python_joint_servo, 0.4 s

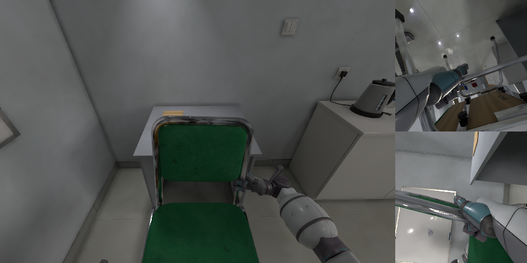R joints 53 28 -26 67 136 -94 17, 634 -147 805, -68 60 42, 57 80 -22, 0, tips 83 118 98, 32 46 76, 7 50 68. L joints 13 31 -14 86 126 -76 74, 416 152 598, 20 -78 59, 12 62 77, 0, tips 84 -118 97, 33 -58 71, 7 -56 68. Torso joints 399. Base. Head 0 35. Camera 240 0 1365, 81 0 -58, 0 -100 0
right.servo_j([0.933, 0.490, -0.446, 1.176, 2.372, -1.640, 0.303])
right.gripper.move(0.000)
right.move_thumb(0.083, 0.118, 0.098)
right.move_index(0.032, 0.046, 0.076)
right.move_middle(0.007, 0.050, 0.068)
left.servo_j([0.226, 0.547, -0.250, 1.503, 2.194, -1.321, 1.293])
left.gripper.move(0.000)
left.move_thumb(0.084, -0.118, 0.097)
left.move_index(0.033, -0.058, 0.071)
left.move_middle(0.007, -0.056, 0.068)
torso.move(0.399)
base.move(0.000, 0.000, 0.000)
head.move(0.001, 0.619)

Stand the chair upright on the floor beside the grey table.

right.servo_j([0.951, 0.477, -0.375, 1.222, 2.289, -1.653, 0.307])
right.move_thumb(0.083, 0.118, 0.099)
right.move_index(0.032, 0.048, 0.074)
right.move_middle(0.007, 0.053, 0.067)
left.servo_j([0.242, 0.554, -0.237, 1.533, 2.161, -1.306, 1.311])
left.move_thumb(0.083, -0.118, 0.098)
left.move_index(0.033, -0.060, 0.069)
left.move_middle(0.007, -0.059, 0.066)
torso.move(0.358)
